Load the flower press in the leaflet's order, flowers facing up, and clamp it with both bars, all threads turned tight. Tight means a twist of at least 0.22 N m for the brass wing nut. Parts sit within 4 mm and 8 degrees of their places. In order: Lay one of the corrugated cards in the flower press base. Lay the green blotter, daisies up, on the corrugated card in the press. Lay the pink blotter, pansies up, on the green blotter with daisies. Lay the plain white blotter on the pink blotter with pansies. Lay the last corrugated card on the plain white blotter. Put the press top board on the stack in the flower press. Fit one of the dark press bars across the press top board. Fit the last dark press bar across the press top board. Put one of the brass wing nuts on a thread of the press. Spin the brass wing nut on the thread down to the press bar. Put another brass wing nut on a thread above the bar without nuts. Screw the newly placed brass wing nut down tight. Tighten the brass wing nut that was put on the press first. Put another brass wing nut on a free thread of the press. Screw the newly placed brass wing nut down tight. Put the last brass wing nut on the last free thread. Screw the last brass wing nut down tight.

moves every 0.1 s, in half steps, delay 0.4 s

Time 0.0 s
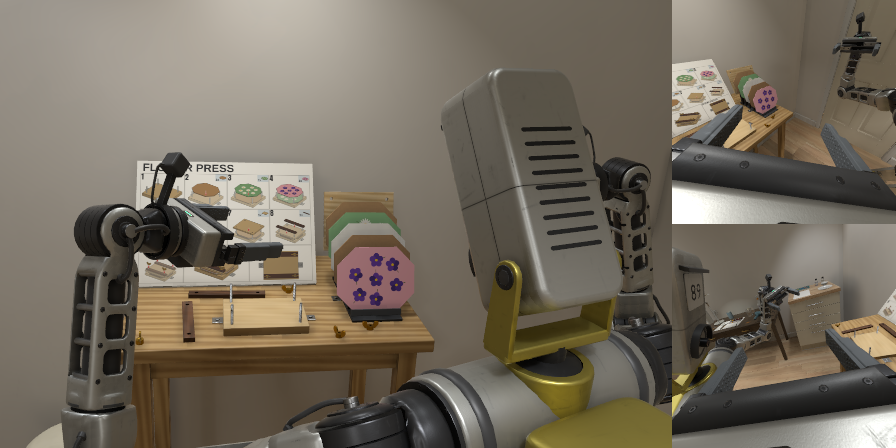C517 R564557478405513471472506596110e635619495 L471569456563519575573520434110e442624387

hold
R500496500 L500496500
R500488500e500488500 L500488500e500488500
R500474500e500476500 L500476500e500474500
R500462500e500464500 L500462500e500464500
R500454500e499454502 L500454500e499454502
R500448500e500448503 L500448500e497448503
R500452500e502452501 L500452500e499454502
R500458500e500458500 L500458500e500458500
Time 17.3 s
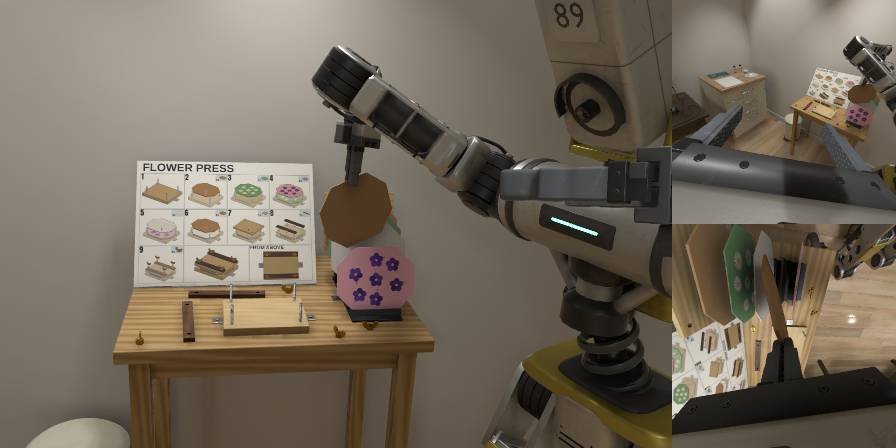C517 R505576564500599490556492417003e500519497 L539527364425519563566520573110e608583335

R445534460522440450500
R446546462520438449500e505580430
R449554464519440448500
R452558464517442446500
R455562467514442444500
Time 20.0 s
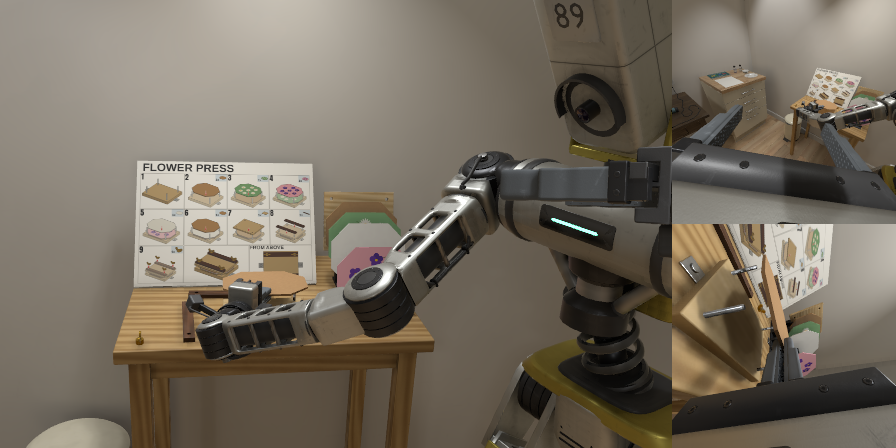C517 R469625528524505597499400506003e518592453 L539527364425519563566520573110e608583335

R500526500493500499500
R500526500491500498500
R500524500493500499500
R500518500496500499500
R499510502
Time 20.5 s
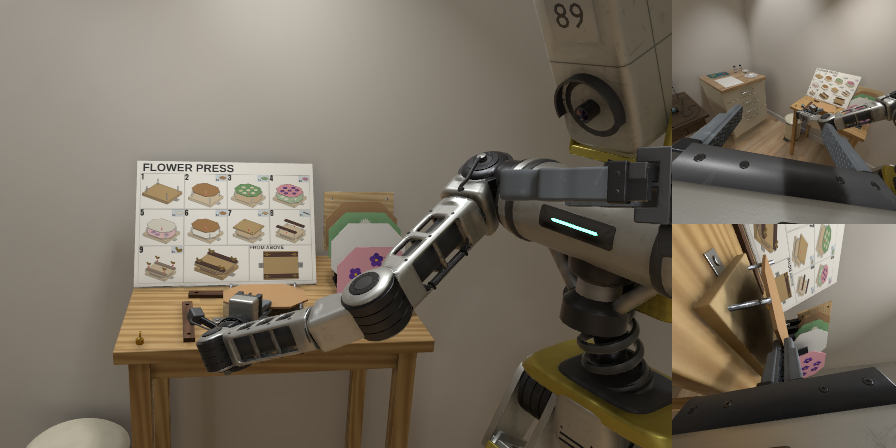C517 R469632528524508597499400509003e517594455 L539527364425519563566520573110e608583335

R500504500498500499500
hold
hold
R500500500500500500510
hold
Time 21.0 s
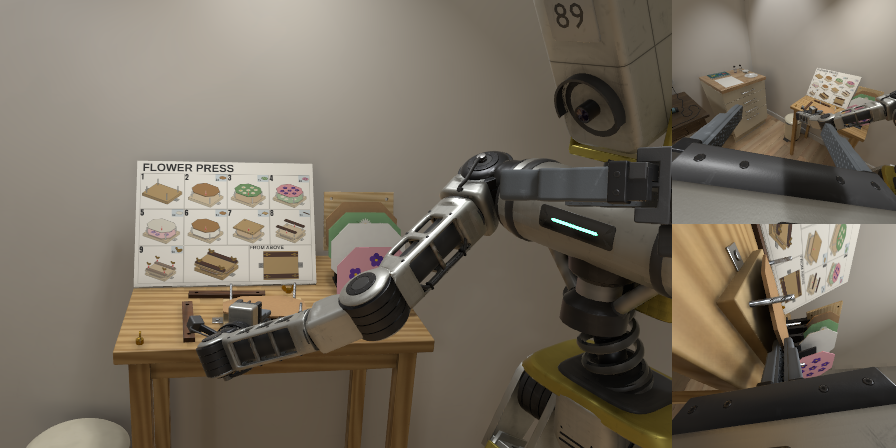C517 R469636528524511596498401512003e516595456 L539527364425519563566520573110e608583335

hold
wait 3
R502500489
R505500475
R506498468
R506496468500500500504
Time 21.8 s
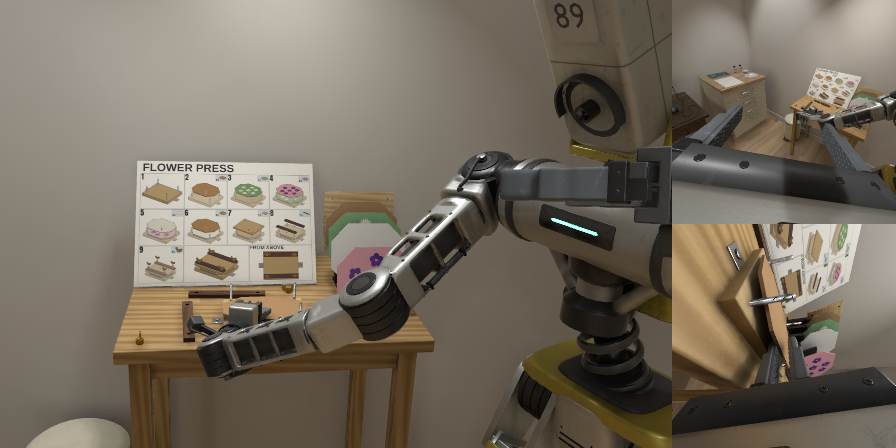C517 R469636528524512596498401513013e516595456 L539527364425519563566520573110e608583335

R506480468499502502500
R505460475499504504500
R503440505497518516500
R503430537494534529500e457446508
R503428561490546539500e438438526
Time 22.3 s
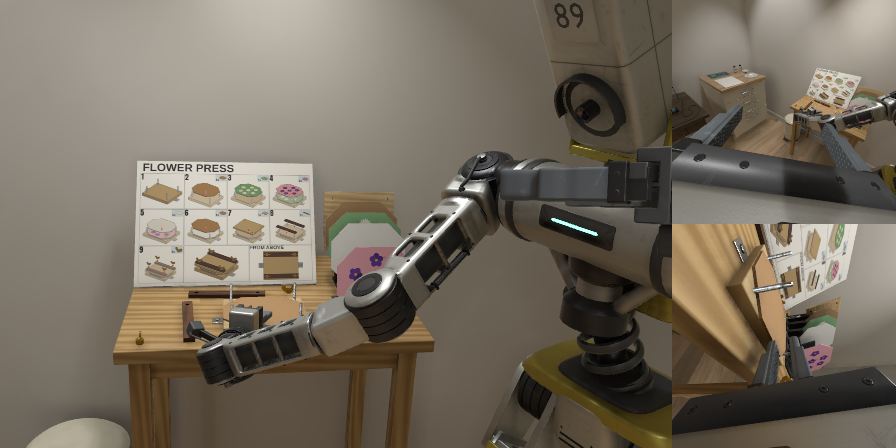C517 R471634520525512596498401513017e519593452 L539527364425519563566520573110e608583335

R508432570488554545500
R514434576485558551500
R520438575486560554500
R526442575486560554500
R530444573484560552500
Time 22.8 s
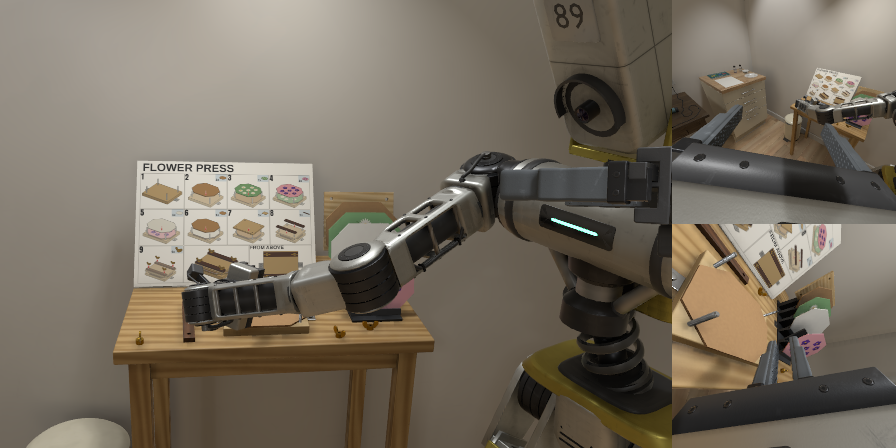C517 R472617530548528583530406515017e508580455 L539527364425519563566520573110e608583335

R532444570484562552500
R535446570487562552500
R538450569488562551500
R541454569485564551500
R546458569484564549500
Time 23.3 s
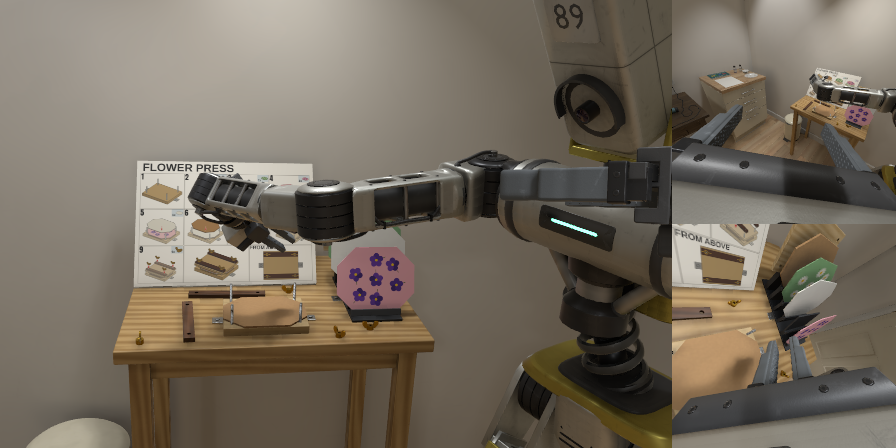C517 R479601549561566544575434496017e494559473 L539527364425519563566520573110e608583335

R550464567484564547500e509418600
R553470564484566547500e518426602
R554476563482568545500
R558484561479566543500
R560492559479564540500
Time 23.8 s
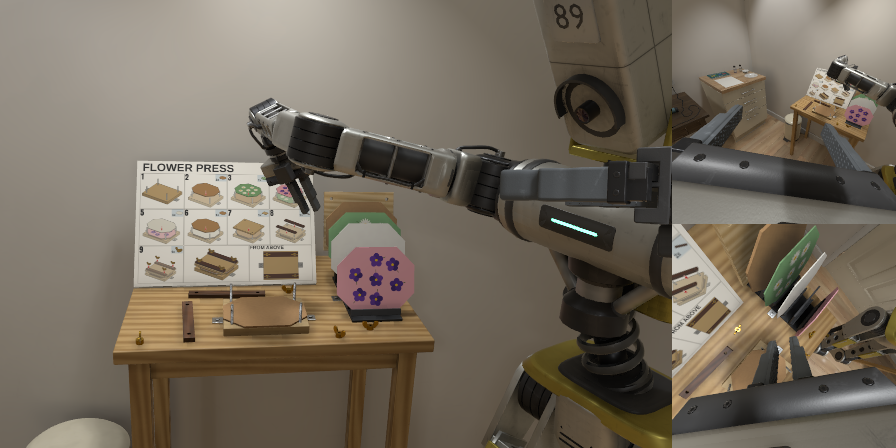C517 R491589568537593502582468453017e492537498 L539527364425519563566520573110e608583335

R556500551480560533500
R552506544481554528500
R546514539482550524500
R544518535482544521500e546494569
R536516526484536518500e545488555
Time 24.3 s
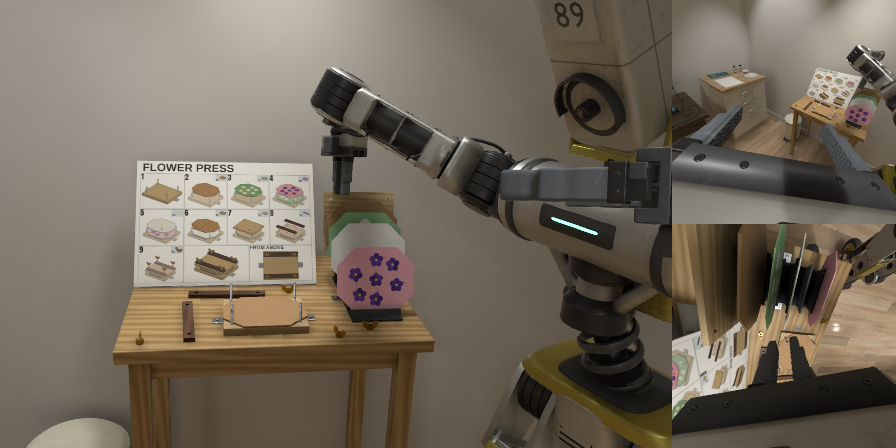C517 R506585583492596475550482415017e502526526 L539527364425519563566520573110e608583335

R527514518487526512500e534496540
R515508510493514505500
hold
hold
hold
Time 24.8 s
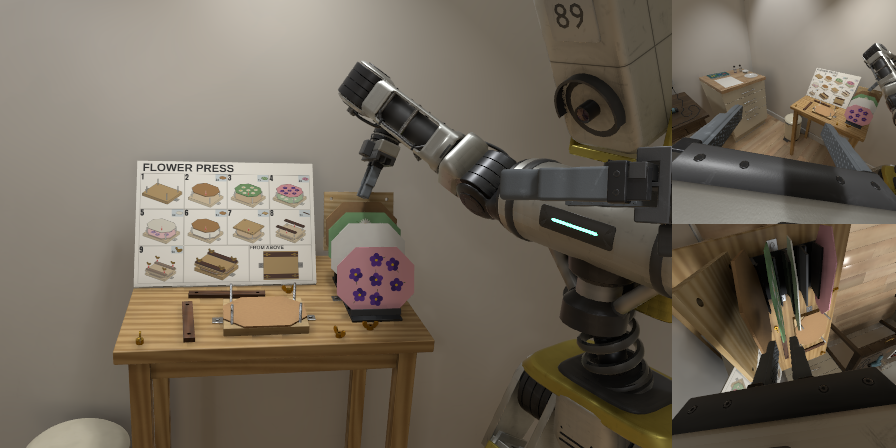C517 R517589591464588469520474405017e513524542 L539527364425519563566520573110e608583335

R501514496
R502528491
R503536490
R502536491
R502534491
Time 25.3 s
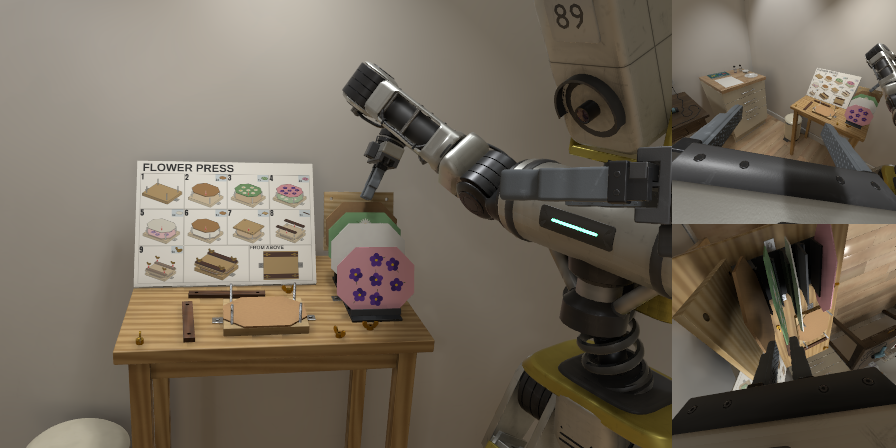C517 R517592591463587468519474405017e513525543 L539527364425519563566520573110e608583335

R501530493
R501518496
hold
hold
hold
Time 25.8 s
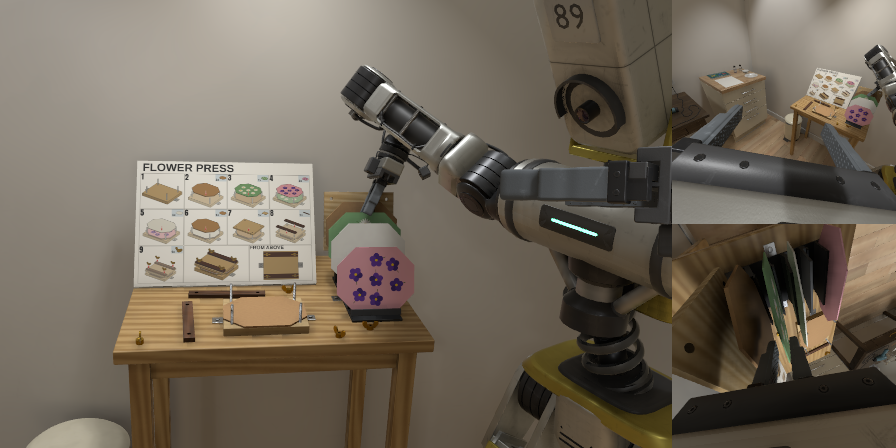C517 R518600589463587468519474405017e513526544 L539527364425519563566520573110e608583335

R500500500502500501492
hold
R500500500500500500496
hold
R500500500500500500497
hold
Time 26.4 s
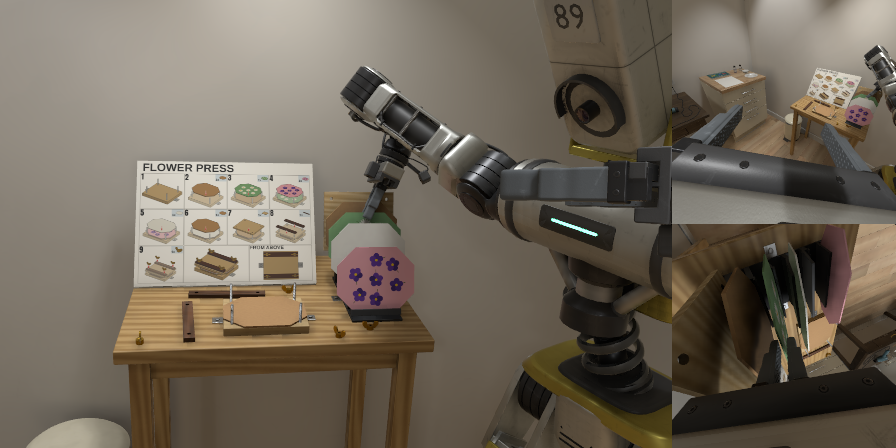C517 R518601589463587469519474405008e513526544 L539527364425519563566520573110e608583335

hold
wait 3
R498480506
R497456510
R497434510
R495422506501498498500
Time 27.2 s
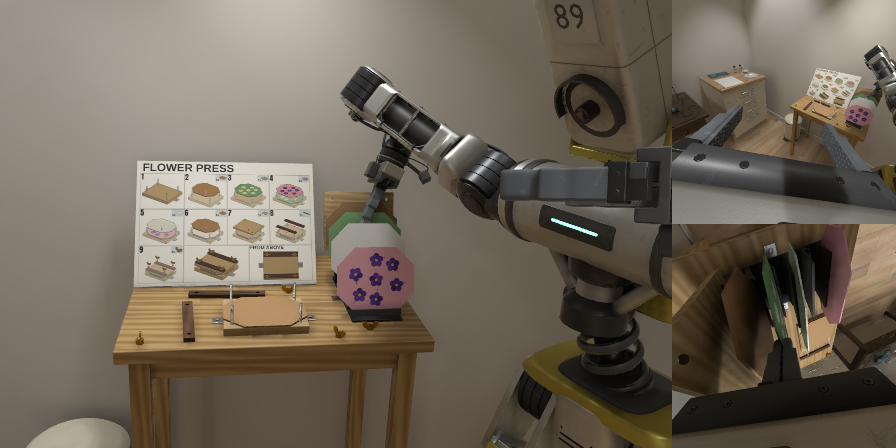C517 R518601589463587469519474405001e513526544 L539527364425519563566520573110e608583335

R479418497511488494500e500454463
R462420489520476489500e493448441
R449432480527466484500
R443450475530462481500
R441468468527460478500
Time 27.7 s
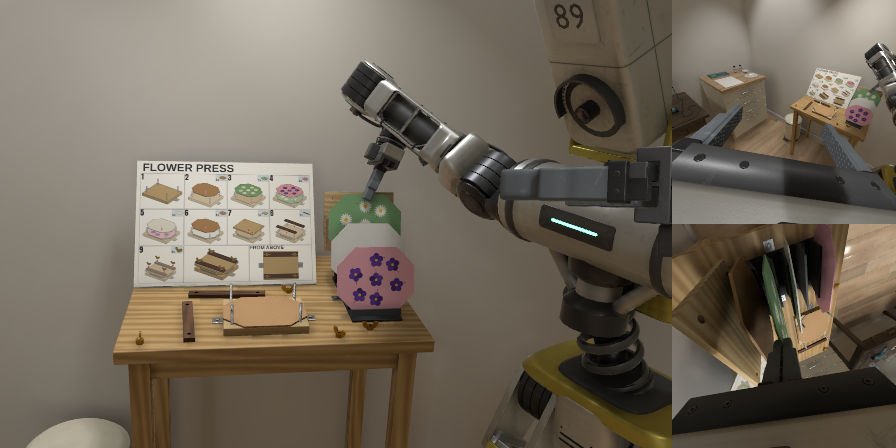C517 R517586591464588469520475405001e513521539 L539527364425519563566520573110e608583335

R443480462526460475500
R444490457525456471500
R445498453525454468500
R443510446524450463500
R442520442525444456500
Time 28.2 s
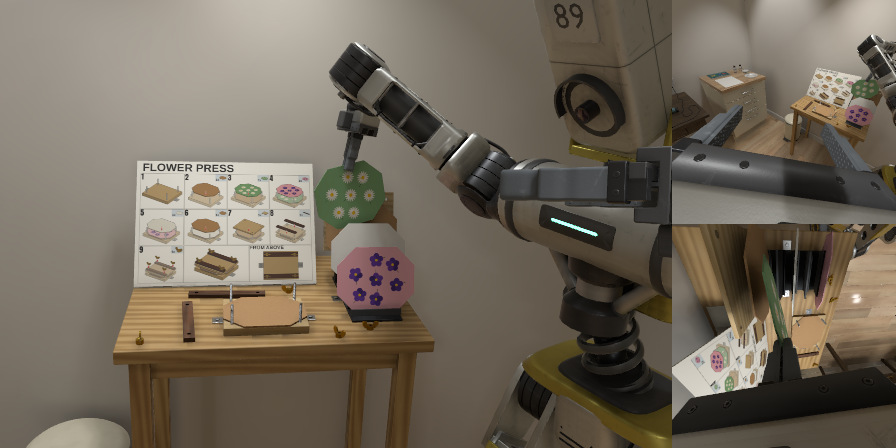C517 R503572584488598485547492412001e504517518 L539527364425519563566520573110e608583335

R443530440525442450500
R448540444523442449500
R455548445522442447500
R461554448520442446500
R465560446517444443500
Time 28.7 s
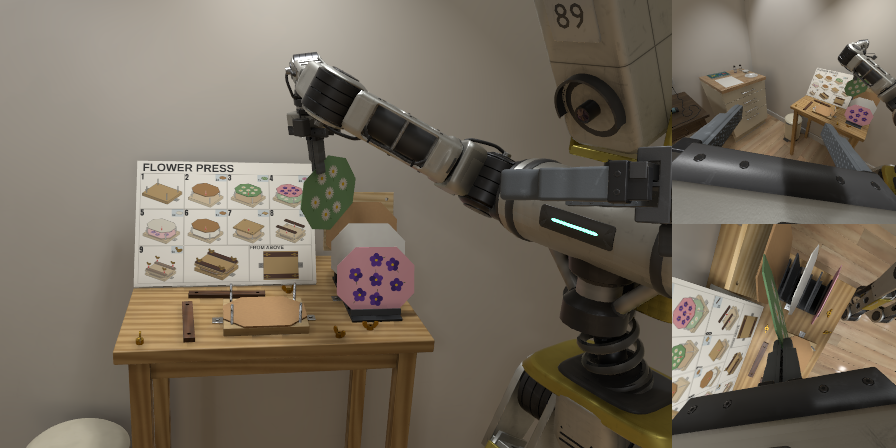C517 R487574570524596511579486441001e495531494 L539527364425519563566520573110e608583335

R469564447515444442500
R476568445515446439500
R479570445515448439500
R480574443514448438500
R484574442511448438500
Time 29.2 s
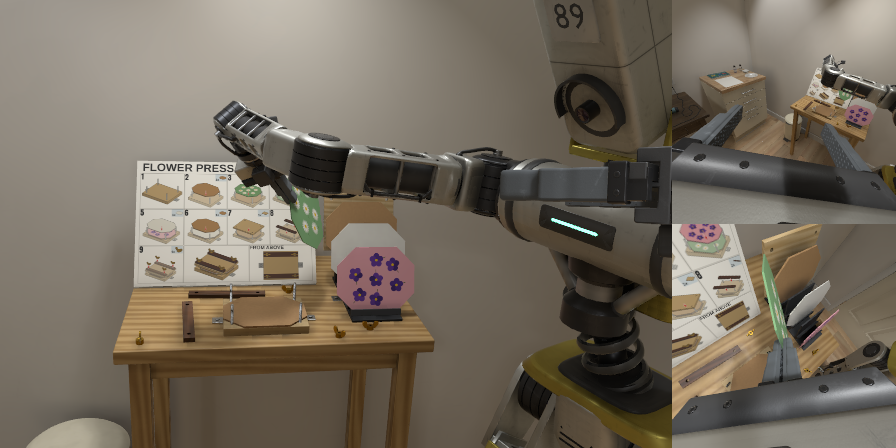C517 R476588556552570548584450481001e495555473 L539527364425519563566520573110e608583335

R487574441511450438500
R490572444512452439500
R493566449512458447500
R497556455509464455500
R497542466507474467500
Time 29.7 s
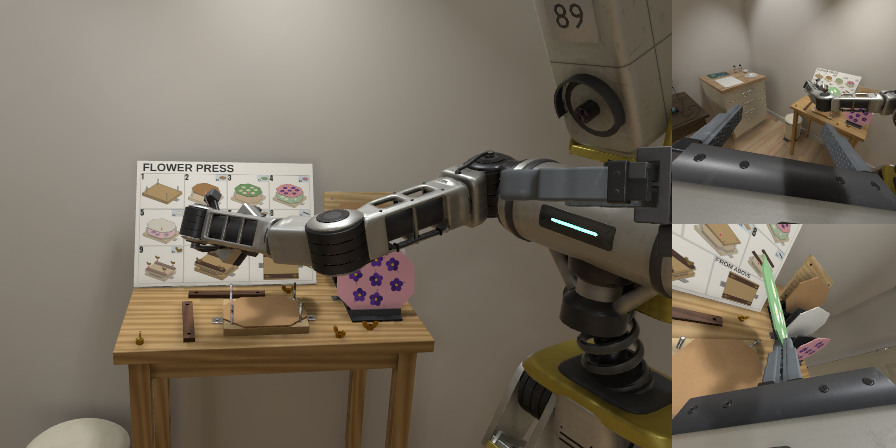C517 R471607541550531581546411506001e506580459 L539527364425519563566520573110e608583335

R498530475505480475500
R499516486503490487500
hold
hold
hold
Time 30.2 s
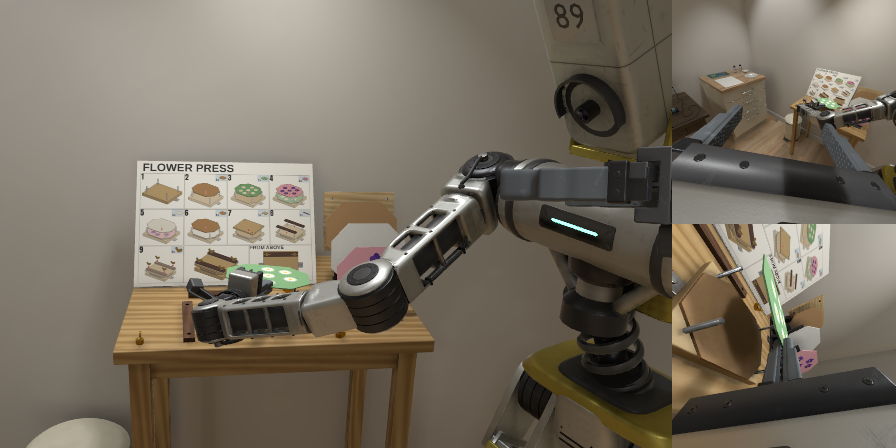C517 R469622529528506596502400506001e518592453 L539527364425519563566520573110e608583335

hold
hold
R500508500
R498518499497498500500
R498524499
R500524500
